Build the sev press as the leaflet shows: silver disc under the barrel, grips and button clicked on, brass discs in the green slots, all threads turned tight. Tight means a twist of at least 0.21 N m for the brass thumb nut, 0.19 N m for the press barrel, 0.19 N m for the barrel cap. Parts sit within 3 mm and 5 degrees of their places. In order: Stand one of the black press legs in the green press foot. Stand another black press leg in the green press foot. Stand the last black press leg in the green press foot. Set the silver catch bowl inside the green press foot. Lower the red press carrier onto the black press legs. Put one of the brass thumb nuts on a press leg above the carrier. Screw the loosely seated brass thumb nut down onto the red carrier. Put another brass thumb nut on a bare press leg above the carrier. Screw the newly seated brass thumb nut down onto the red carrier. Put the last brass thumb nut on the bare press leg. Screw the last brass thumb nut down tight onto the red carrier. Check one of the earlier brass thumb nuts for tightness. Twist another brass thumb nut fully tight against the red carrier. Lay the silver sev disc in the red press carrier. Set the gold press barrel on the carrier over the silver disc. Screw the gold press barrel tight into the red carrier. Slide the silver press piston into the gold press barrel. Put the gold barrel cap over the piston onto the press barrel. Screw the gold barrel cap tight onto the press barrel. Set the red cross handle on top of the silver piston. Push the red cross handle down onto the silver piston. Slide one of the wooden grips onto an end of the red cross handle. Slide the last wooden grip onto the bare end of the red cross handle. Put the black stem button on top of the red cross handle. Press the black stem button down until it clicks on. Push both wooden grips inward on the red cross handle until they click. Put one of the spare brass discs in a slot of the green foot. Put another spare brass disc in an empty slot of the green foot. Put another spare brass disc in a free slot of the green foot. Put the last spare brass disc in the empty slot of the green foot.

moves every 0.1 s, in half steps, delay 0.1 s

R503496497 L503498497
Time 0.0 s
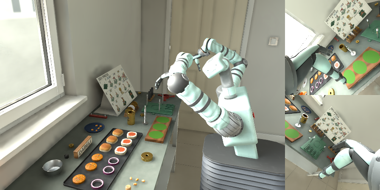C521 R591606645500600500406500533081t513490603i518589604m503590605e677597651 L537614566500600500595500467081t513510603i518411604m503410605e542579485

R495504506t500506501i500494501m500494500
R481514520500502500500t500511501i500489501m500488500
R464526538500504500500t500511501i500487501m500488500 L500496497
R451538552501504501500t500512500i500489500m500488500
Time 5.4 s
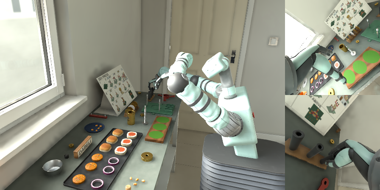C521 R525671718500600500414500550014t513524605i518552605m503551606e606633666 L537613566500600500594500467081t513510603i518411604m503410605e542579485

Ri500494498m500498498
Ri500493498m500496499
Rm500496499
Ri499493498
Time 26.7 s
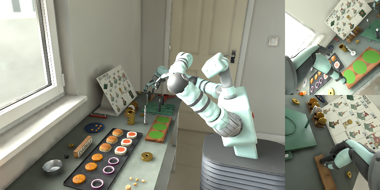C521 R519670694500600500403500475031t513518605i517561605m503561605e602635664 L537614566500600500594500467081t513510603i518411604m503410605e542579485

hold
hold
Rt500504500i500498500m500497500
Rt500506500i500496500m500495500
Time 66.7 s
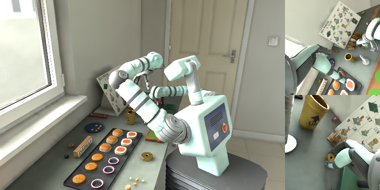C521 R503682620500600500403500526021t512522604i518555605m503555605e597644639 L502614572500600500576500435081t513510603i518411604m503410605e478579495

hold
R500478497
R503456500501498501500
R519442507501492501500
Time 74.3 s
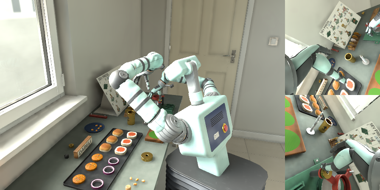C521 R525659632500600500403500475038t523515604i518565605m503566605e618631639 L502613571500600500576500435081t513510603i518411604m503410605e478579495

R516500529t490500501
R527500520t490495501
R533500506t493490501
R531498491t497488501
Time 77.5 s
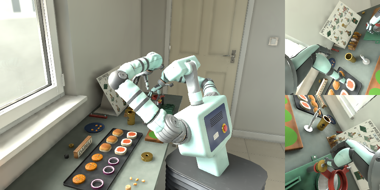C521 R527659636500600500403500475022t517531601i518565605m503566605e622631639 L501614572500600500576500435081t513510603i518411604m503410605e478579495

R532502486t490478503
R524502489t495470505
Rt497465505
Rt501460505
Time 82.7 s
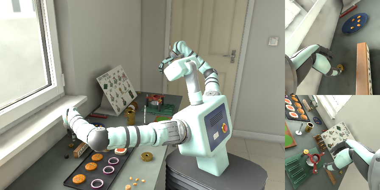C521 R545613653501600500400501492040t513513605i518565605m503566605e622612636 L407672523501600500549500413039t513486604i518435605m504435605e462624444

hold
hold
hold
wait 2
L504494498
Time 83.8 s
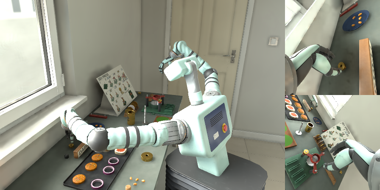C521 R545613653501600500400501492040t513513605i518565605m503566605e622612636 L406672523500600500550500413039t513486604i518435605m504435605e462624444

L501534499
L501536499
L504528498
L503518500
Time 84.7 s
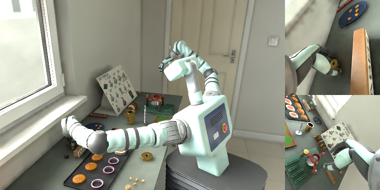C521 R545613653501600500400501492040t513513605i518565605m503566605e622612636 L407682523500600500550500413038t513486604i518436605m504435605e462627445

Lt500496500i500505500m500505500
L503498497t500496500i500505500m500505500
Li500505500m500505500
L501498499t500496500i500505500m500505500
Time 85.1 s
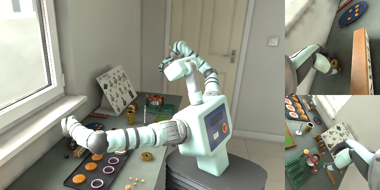C521 R545613653501600500400501492040t513513605i518565605m503566605e622612636 L407682523500600500550500413027t513481604i518442605m504441605e462627445

Lt500496500i500505500m500505500
Lt500499500i500501500m500500499
Lt500494498i500504498m500501499
Lt500489497i500506498m500502499
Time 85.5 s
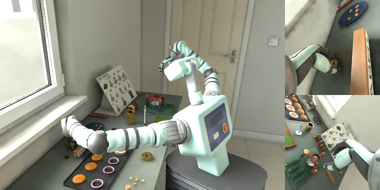C521 R545613653501600500400501492040t513513605i518565605m503566605e622612636 L407682523500600500550500413023t513481605i518445606m503445605e462627445

Lt501487497i500508498m500504499
hold
Li499508498m500504499
hold
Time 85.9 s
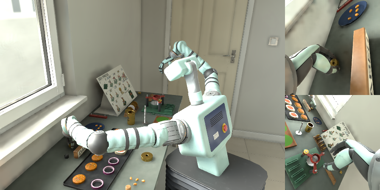C521 R545613653501600500400501492040t513513605i518565605m503566605e622612636 L407682523500600500550500413021t513478604i518445605m503445605e462627445

hold
L503478500
L507460501500502500500
L521452509
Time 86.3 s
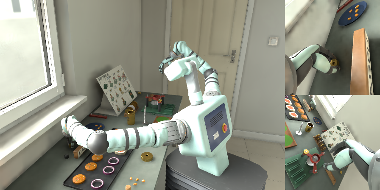C521 R545613653501600500400501492040t513513605i518565605m503566605e622612636 L407679523500600500549500413021t513479604i518445605m503445605e462626444

L542452520500504500500
L560452532500506500500e504474498
L576456542500506500500
L586464546500506500500
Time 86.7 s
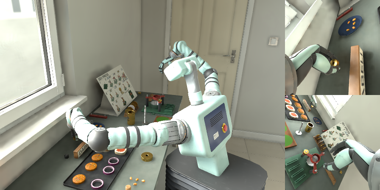C521 R545613653501600500400501492040t513513605i518565605m503566605e622612636 L417670529500600500546500411021t513479604i518445605m503445605e463620443

R501498499 L590474547500508500500
L592480548500508500500
L592482548501508499500
L592482548501508499500
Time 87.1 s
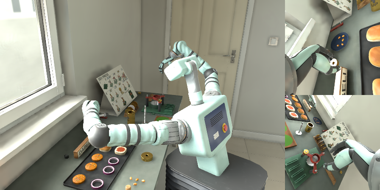C521 R545613653501600500400501492040t513513605i518565605m503566605e622612636 L437665539499600500542500409021t513479604i518445605m503445605e462619446

L592482548501508499500
L592482548499508499500
L592482548499508499500
L592482548501508499500
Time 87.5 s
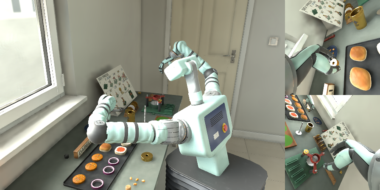C521 R545613653501600500400501492040t513513605i518565605m503566605e622612636 L457662550499600500536500407021t513479604i518445605m503445605e459619455

L592484548501508499500
L592484548500508500500
L592482548500508500500e491488579
L592482548501508499500e497484582
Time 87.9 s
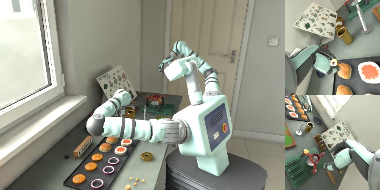C521 R545613653501600500400501492040t513513605i518565605m503566605e622612636 L477659561499600500531500405021t513479604i518445605m503445605e457618471

L590482547501508499500
L590482547500508500500
L590482547500508500500
L590482547501508499500
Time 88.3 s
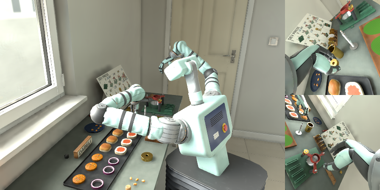C521 R545613653501600500400501492040t513513605i518565605m503566605e622612636 L497655571499600500525500403021t513479604i518445605m503445605e459613491

L592482545501508499500
L592482545501508499500
L589482546501506499500
L583484543501506499500
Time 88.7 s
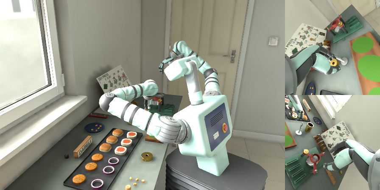C521 R545613653501600500400501492040t513513605i518565605m503566605e622612636 L517652582500600500520500402021t513479604i518445605m503445605e468607511

L573486536501506499500
L550488525503506500500
L529490513
L513494504t500489497m501505498
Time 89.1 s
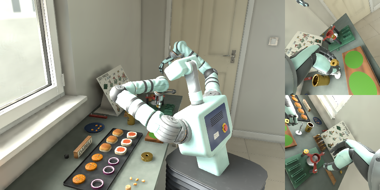C521 R546613653501600500400500492040t513513605i518565605m503566605e622612636 L531650589500600500516500401021t513479604i518445605m503445605e476605521

hold
hold
hold
hold
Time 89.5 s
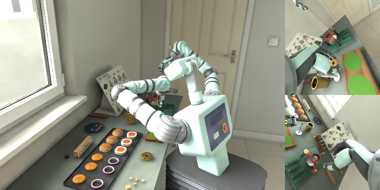C521 R545613653501600500400501492040t513513605i518565605m503566605e622612636 L532650590500600500516500401021t513479604i518446605m504445605e476605521

hold
L500496494
hold
L498496496
hold
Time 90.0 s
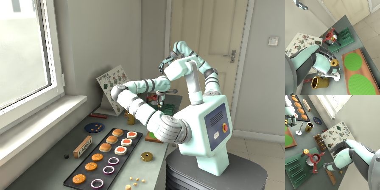C521 R545613653500600500400500492040t513513605i518565605m503566605e622612636 L532650590500600501516501401021t513479604i518446605m504445605e476605521

hold
hold
B500497502
B499491506
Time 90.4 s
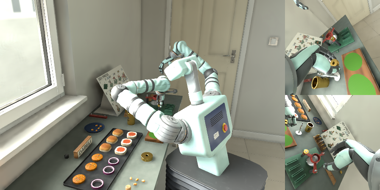C521 R545613653501600500400501492040t513513605i518565605m503566605e622612636 L532650590500600501516501401021t513479604i518446605m504445605e476605521

B499484512
B498477517
B498471521
B498466525
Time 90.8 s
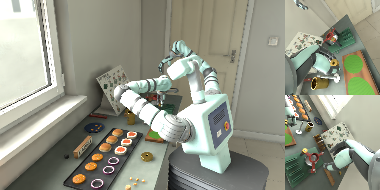C521 R544613656501600500401501488040t513513605i518565605m503566605e622612641 L534650593500600501520501402021t513479604i518446605m504445605e480605522

B498460529
B497454533
B497450537
B497445540
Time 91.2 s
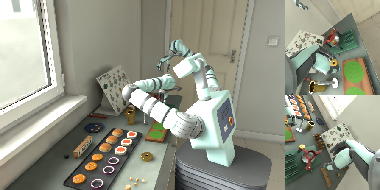C521 R543613665501600500402501478040t513513605i518565605m503566605e622612656 L538650600500600501529501404021t513479604i518446605m504445605e490605524

B497441543
B497437546
B497434548
B497432550
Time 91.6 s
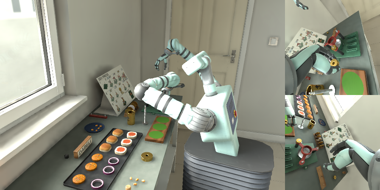C521 R538613676501600500406501465040t513513605i518565605m503566605e618612677 L542650612500600501542501409021t513479604i518446605m504445605e505605530

B497430551
B497429552
B497428552
B497428552
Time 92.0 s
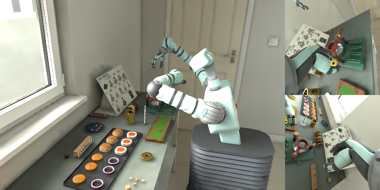C521 R532613689501600500413500451040t513513605i518565605m503566605e610612702 L546650626500600500555501417021t513479604i518446605m504445605e521605538

B497429552
B497430551
R501496496501500501500 B497431550
B498434549
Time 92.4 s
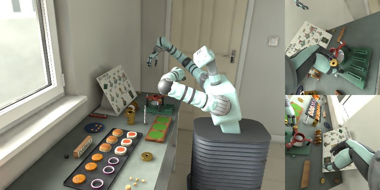C521 R522613702500600500423500436040t513513605i518565605m503566605e595612731 L547650642500600500569501428021t513479604i518446605m504445605e540605553

B498437546
R500496494 B497441543
B497445541
L503496497500500500500 B497449538
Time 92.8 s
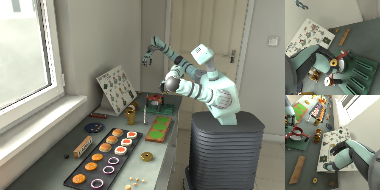C521 R512613710500600500432500427040t513513605i518565605m503566605e580612749 L545650654500600500578500438021t513479604i518446605m504445605e551605565

L503496497 B497454534
B498459530
B498464526
B498470521
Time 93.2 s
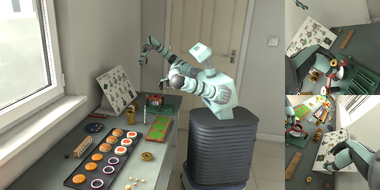C521 R506613714500600500439500421040t513513605i518565605m503566605e572612758 L544650662500600500584500445021t513479604i518446605m504445605e556605572

B498477517
B499483513
B499490508
hold
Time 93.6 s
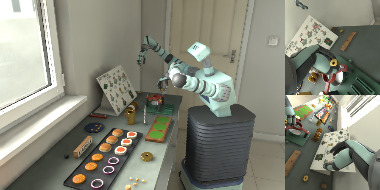C521 R502613717500600500443500418040t513513605i518565605m503566605e564612765 L542650666500600500586500449021t513479604i518446605m504445605e560605578

Lt502488498
hold
hold
hold
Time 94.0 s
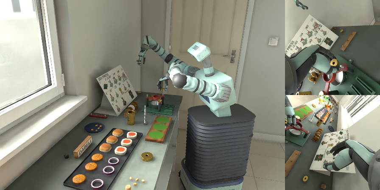C521 R502613716500600501443500418040t513513605i518565605m503566605e565612765 L543650665500600500586500449021t514479605i518446605m504445605e560605579

L503510500
L506520497
L506520497
L504516498t500488497m500504499
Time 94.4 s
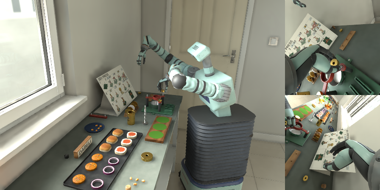C521 R502613716500600500443500418040t513513605i518565605m503566605e565612765 L543654666500600500586500449021t514479605i518446605m504445605e559607579

L504514498
L504514498
L501514499
L501514499
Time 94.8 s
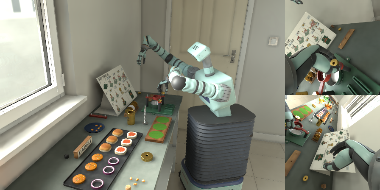C521 R502613716500600500443500418040t513513605i518565605m503566605e565612765 L543657665500600500586500449021t513479605i518446605m503445605e558609579

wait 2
Lt500491498i500505499m500503499
Lt500497500i500502500m500501500
Lt500501500i500499500m500499500
Lt500501500i500499500
Lt500502500i500498500m500498500
Lt500502500i500497500m500497500
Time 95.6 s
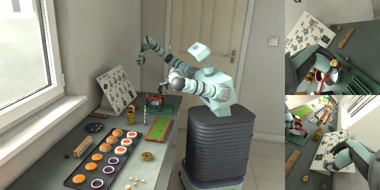C521 R502613716500600500443500418040t513513605i518565605m503566605e565612765 L543659666500600500586500449024t513481605i518445605m503444605e558610579

Lt500505500i500493500m500494500
Lt500507500i500491500m500492500
Lt500504500m500493500
hold
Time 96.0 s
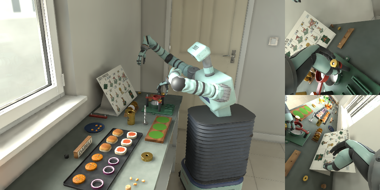C521 R502613716500600500443500418040t513513605i518565605m503566605e565612765 L543659666500600500586500449037t513487605i518437606m503437605e558610579

hold
Li500499500
L499498499
L483500492
L464500488
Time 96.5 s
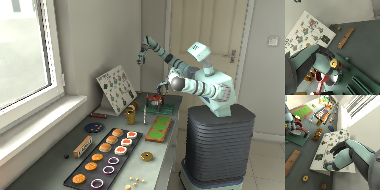C521 R502613716500600500443500418040t513513605i518565605m503566605e565612765 L542659665500600500586500449040t513487605i518435606m503434605e558611578

L463498495
L469498507t499497499
L479498519t500494499
L488496527t502492499
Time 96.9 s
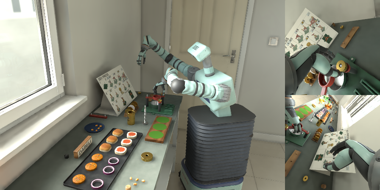C521 R502613716500600501443500418040t513513605i518565605m503566605e565612765 L535659665500600500586500449046t511493605i518434606m503434605e558613578

L502496530t505492500
L516496529t508493500
L530498520t510498501
L536498509t510503501
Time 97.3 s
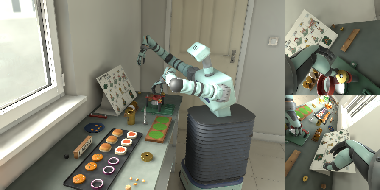C521 R502613716500600500443500418040t513513605i518565605m503566605e565612765 L534659671500600500586500449032t509479603i518434606m503434605e557612584

L534500493t507509502
L528500479500500500500t503511501
L516500471t500511501
L505498469t497510500
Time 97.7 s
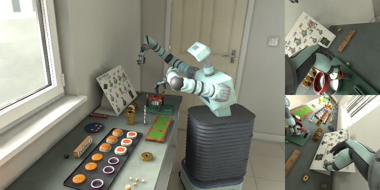C521 R503613717500600500443500418040t513513605i518565605m503566605e565612765 L540659670500600500586500449036t520483604i518434606m503434605e557611582

L492498473t495508500
L481498479t494504500
L476496491t493500500
L473496502t492495500
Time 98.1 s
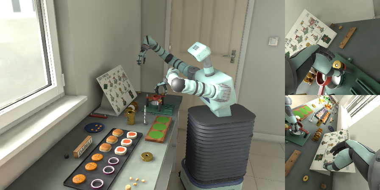C521 R502613716500600500443500418040t513513605i518565605m503566605e565612765 L538659665500600500586500449048t520495604i518434606m503434605e558612578

L478498515t492491500
L487498526t495488500
L502496530t500487500
L516496529t505488501
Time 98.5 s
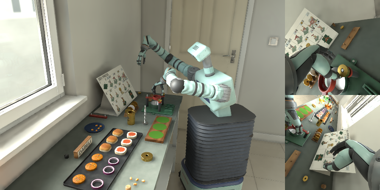C521 R502613716500600501443500418040t513513605i518565605m503566605e565612765 L533659667500600500586500449047t505494604i518434606m503434605e557613581

L527498520t510492501
L534498510t511498501
L535500495t511505502
L531500482t509511502
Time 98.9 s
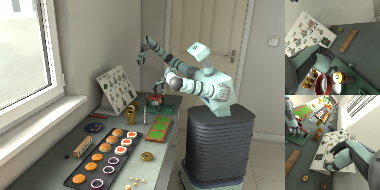C521 R502613717500600500443500418040t513513605i518565605m503566605e565612765 L537659672500600500586500449027t508474603i518434606m503434605e557611585

L519500471t504516502
L505500466t499517502
L492500471t496514501
L480498478t495509500
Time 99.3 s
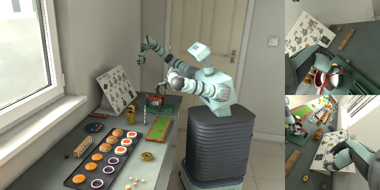C521 R503613716500600500443500418040t513513605i518565605m503566605e565612765 L540659667500600500586500449038t522485604i518434606m503434605e558611580

L474498492t494503500
L473498505t493498500
L479498516t492492500
L488496524t494487500
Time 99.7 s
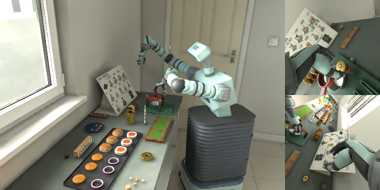C521 R502613716500600501443500418040t513513605i518565605m503566605e565612765 L535659665500600500586500449054t513501604i518434606m503434605e557613579

L501496528t500485500
L514496529t506485500
L526496522t511488501
L537498513t513494501
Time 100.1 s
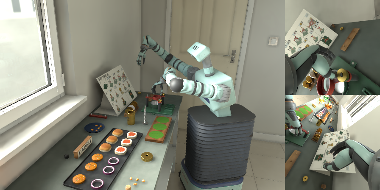C521 R502613716500600501443500418040t513513605i518565605m503566605e565612765 L534659670500600500586500449035t502482602i518434606m503434605e557612584

L538500497t513503502
L531502482t511510502
L516500471t506514502
L505500466t500515502
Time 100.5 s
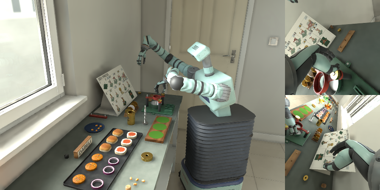C521 R503613717500600500443500418040t513513605i518565605m503566605e565612765 L540659670500600500586500449030t520476603i518434606m503434605e557610582

L492500471t497513502
L480498478t492510501e499518480
L473498491t490504500e496522493
L473498502t489498500
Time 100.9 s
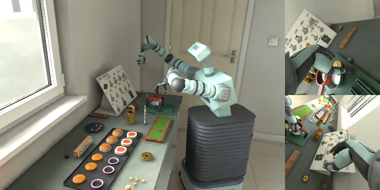C521 R503613716500600500443500418040t513513605i518565605m503566605e564612765 L538659665500600500586500449050t521496605i518434606m503434605e558613578

L478498515t492492500
L487498526t495488500
L502498530t500486500
L516496529t505486500
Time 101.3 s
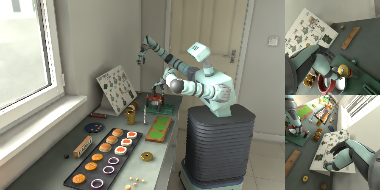C521 R502613716500600501443500418040t513513605i518565605m503566605e565612765 L533660668500600500586500449048t504495603i518434606m503434605e557614582

L526496522t511489501
L536498512t512496501
L537500496t512503502
L531500482t510510502
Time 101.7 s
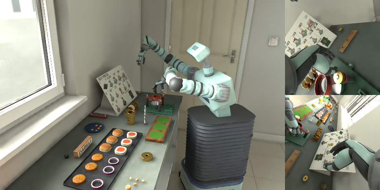C521 R502613717500600500443500418040t513513605i518565605m503566605e565612765 L537659672500600500586500449027t508474602i518434606m503434605e557612585

L519500471t505514502
L505500466t500515502
L491500469t496513501
L480498478t495510501
